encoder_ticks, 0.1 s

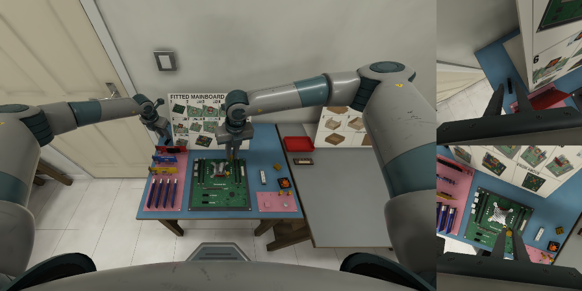R joints 89 24 -103 114 -96 77 -102, 506 -55 170, -1 0 -100, 23 -97 -1, 17. L joints 78 41 -102 80 -102 57 -156, 717 294 56, 20 -7 -98, -35 -94 0, 29. Torso joints 805. Base. Head 0 52. Camera 132 1 723, 61 0 -79, 0 -100 0
3062,2322,871,3346,952,2930,885,17,2931,2511,885,2960,888,2699,272,29,805,0,0,2048,2047,2639

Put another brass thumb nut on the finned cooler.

3067,2243,878,3250,976,2930,540,0,2931,2511,885,2960,888,2699,272,29,805,0,0,2048,2048,2638
